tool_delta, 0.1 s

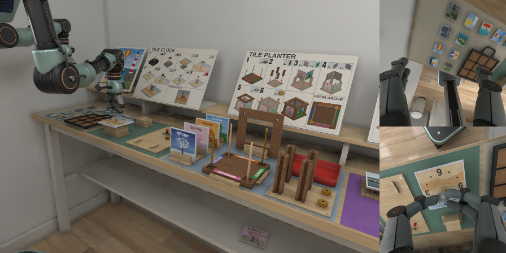R -312 291 1062, 0 100 0, -71 0 71, 13, tips 0 -16 130, 12 14 130, -12 14 130. L -656 162 1366, 0 100 0, 96 0 -26, 126, tips 0 75 145, 12 -74 147, -12 -74 147. Base. Camera 1207, 1 31 95, 100 -4 0

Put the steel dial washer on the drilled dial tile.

R500500501500500500487t500505497i500496498m500496498 L500500500 B500500500
